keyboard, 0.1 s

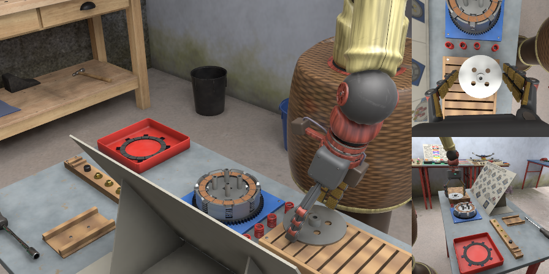R 170 567 704, -20 96 21, 64 -3 77, 112. Camera 620, -2 49 87, 100 3 0

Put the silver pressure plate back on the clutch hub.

> r3 x12
